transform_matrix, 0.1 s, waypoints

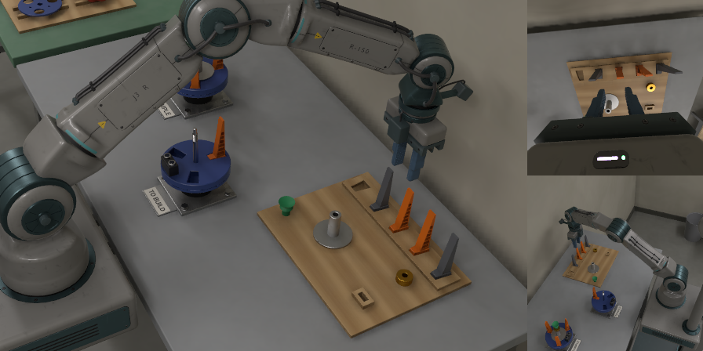R 688 -130 163, -1 0 -100, 0 -100 0, 36. Base. Camera -85 -939 1113, 38 64 -67, 88 -48 4
matrix: 1.000 0.002 -0.007 0.688 0.002 -1.000 0.003 -0.130 -0.007 -0.003 -1.000 0.163; gripper: 0.036
base: 0.000 0.000 0.000

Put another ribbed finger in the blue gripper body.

matrix: 1.000 0.000 0.000 0.696 0.000 -1.000 0.000 -0.139 0.000 0.000 -1.000 0.148
base: 0.001 0.000 0.000
